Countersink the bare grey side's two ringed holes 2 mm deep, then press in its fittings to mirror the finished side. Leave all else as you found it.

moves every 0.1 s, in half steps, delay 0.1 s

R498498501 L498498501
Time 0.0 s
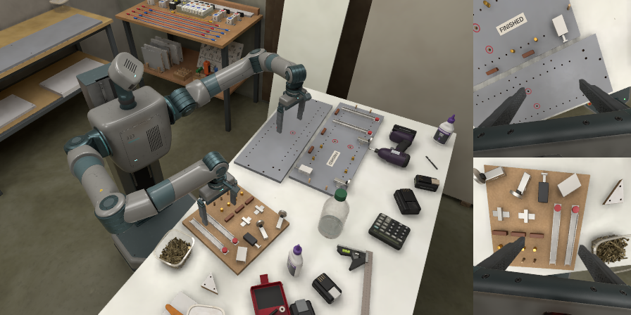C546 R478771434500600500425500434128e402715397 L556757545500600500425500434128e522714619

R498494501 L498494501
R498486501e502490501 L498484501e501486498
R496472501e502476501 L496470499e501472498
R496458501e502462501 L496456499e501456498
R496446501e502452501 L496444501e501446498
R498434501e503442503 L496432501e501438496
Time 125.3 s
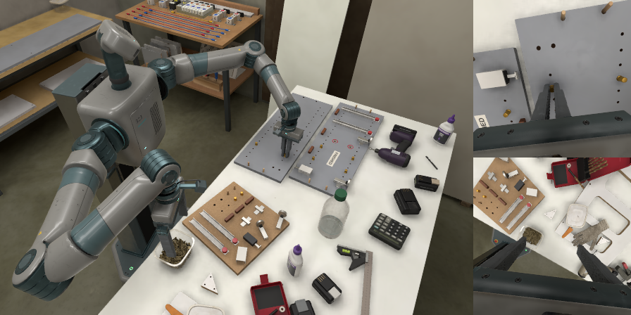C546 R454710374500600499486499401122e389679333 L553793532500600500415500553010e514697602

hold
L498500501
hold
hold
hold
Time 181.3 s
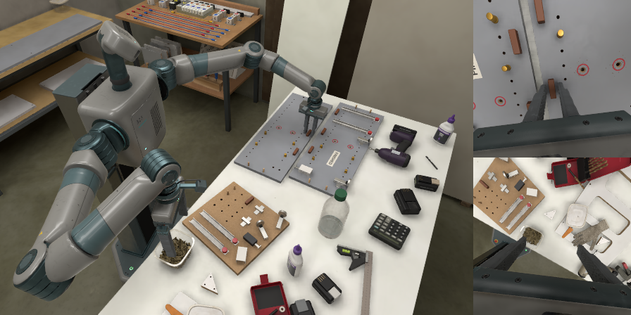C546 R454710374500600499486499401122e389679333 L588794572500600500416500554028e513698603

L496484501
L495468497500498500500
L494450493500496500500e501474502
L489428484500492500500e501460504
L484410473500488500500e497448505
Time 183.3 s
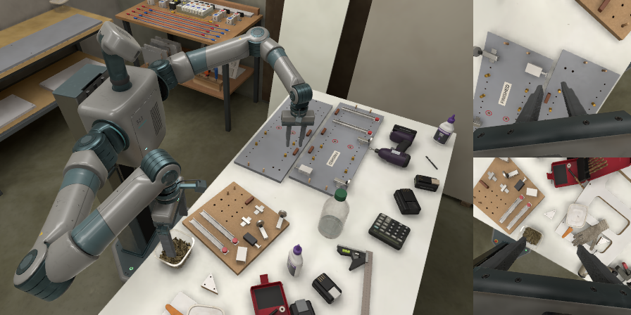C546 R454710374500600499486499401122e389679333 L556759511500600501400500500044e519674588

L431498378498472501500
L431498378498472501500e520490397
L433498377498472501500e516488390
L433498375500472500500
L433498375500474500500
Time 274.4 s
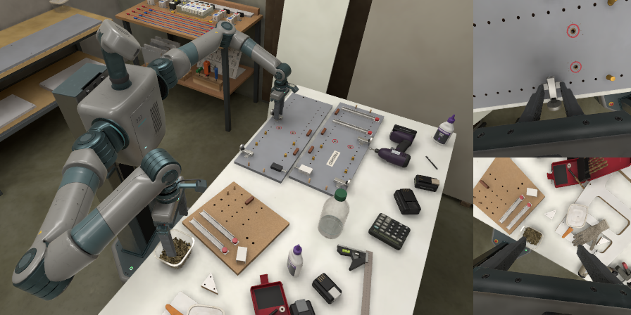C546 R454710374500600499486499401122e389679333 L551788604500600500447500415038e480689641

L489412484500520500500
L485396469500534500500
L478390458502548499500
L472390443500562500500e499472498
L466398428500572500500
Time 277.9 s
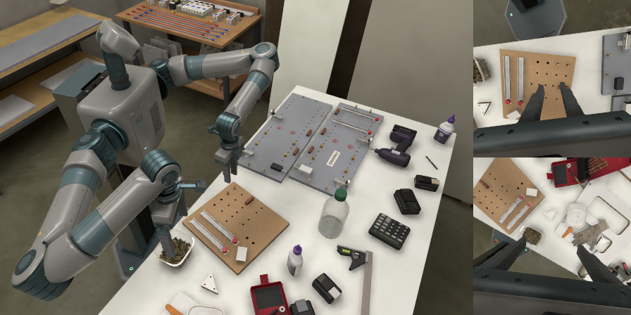C546 R454710374500600499486499401122e389678333 L489754464500600500551500586038e523668540

hold
hold
L502500506
hold
hold
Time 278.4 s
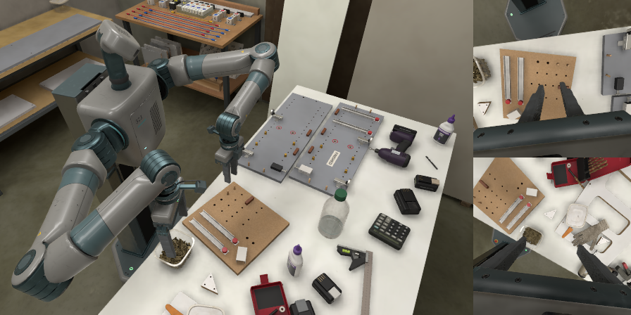C546 R453710374500600500486500401122e389678333 L489754464500600500551500586038e523668540

hold
L499498502
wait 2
B500498495
B498491482
B496481464
B495474450
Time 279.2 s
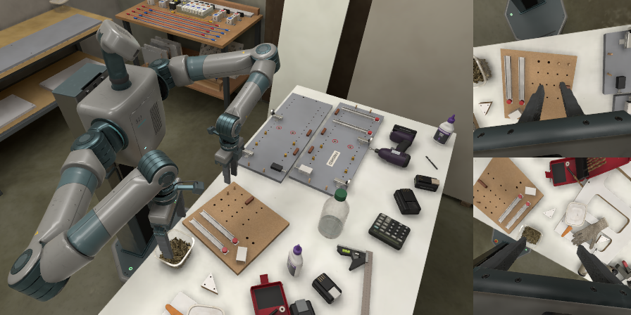C546 R451710372500600499484499401122e384678331 L488754462500600499553501585038e523668536

B494470442
B493470442
B494473449
B496481463
B498491481
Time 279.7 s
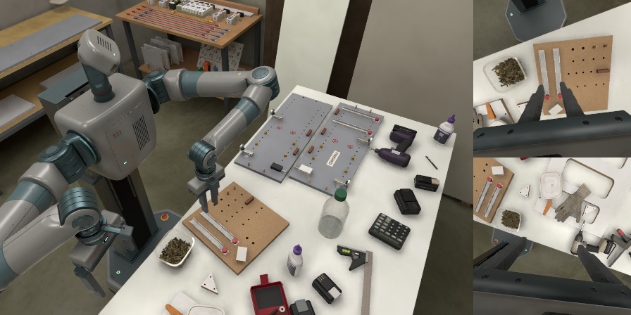C546 R410710345500600500463500407122e336678321 L466754425500600500570500571038e517668489

hold
hold
hold
hold
hold
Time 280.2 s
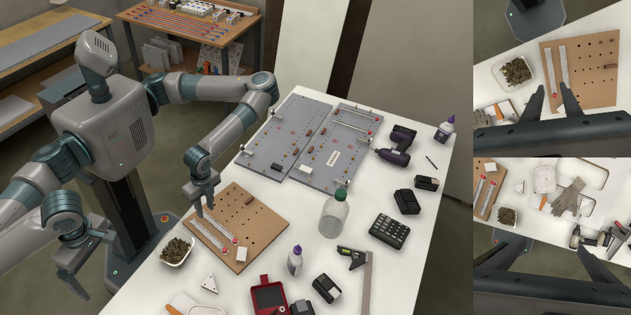C546 R409710345500600499462499408122e335678321 L466754424500600500571500570038e517668488

hold
hold
hold
hold
hold
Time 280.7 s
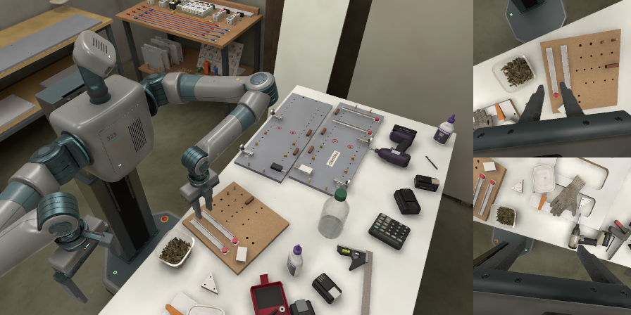C546 R407710344500600500462500408122e335678321 L465754423500600500571500570038e517668488

hold
hold
L499508502
L501520504
L501542504
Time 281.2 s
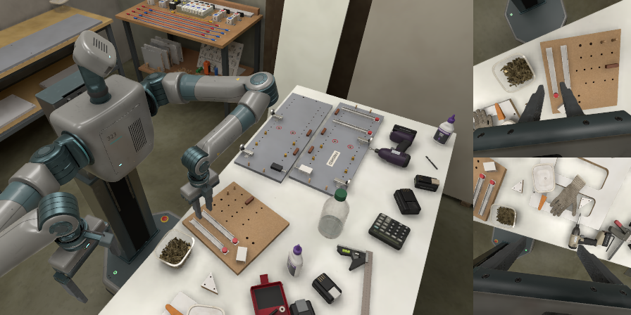C546 R407710344500600500462500408122e335678321 L465755423500600500571500570038e517669487

L501564502
L501586502
L501600502
L501602504e503568487
L501594504e498562484
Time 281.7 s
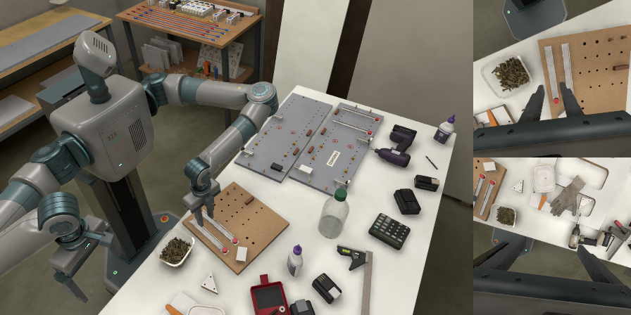C546 R408710344500600500462500408122e335678321 L466771423500600500571500570038e518681485

L501574502
L501554502
L501532502
hold
hold
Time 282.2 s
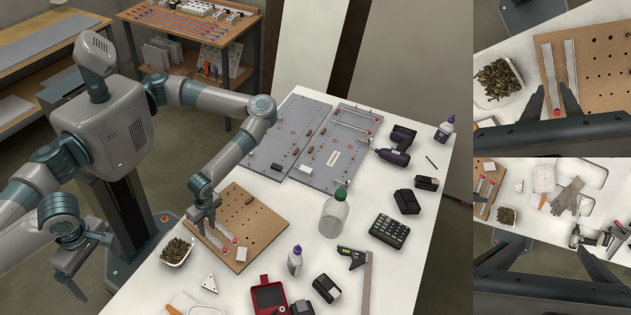C546 R408710344500600500462500408122e334678321 L466785423500600500571500570038e518688483

L499498502500498500500
L499498502
hold
hold
L501510502
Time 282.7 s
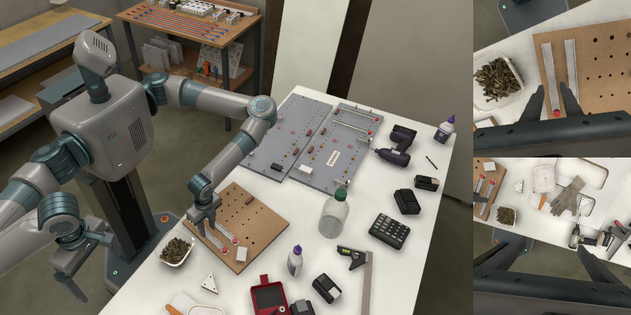C546 R407710344500600500462500408122e334678321 L466785423500600500571500571038e518689483

L501522504
L501532504
L501534502
L499530502
L499524502
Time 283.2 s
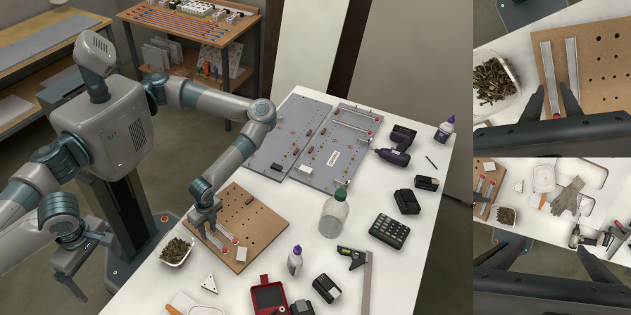C546 R408710344500600500462500408122e334678321 L466790423500600500571500571038e518692483

L499514502
hold
hold
hold
L499498502499500498462
hold
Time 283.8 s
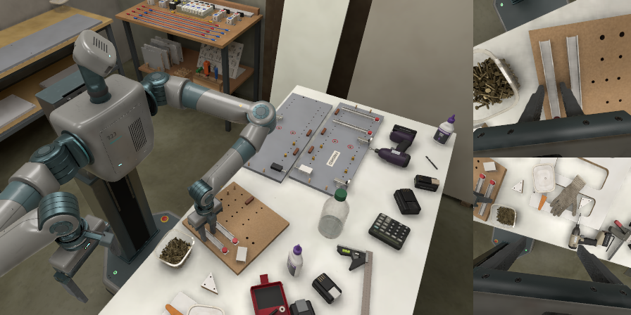C546 R408710344500600500462500408122e334678321 L466793423500600500571500571038e518694483

hold
hold
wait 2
L501492502
L501482502
L499464502
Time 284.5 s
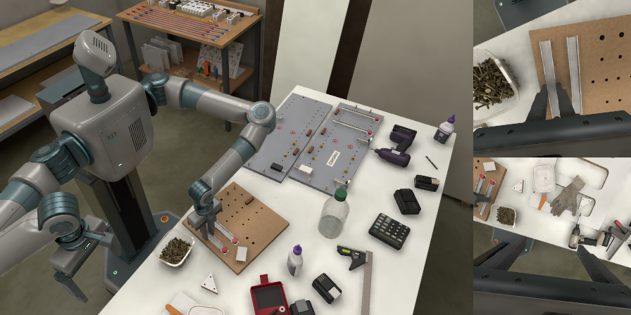C546 R408710344500600500462500408122e334678321 L466792423501600500571499571021e517694482

L499448502
L500432506500498500500
L506418513500492500500
L513406524500482500500e512432536
L520400536501472502500e514428550
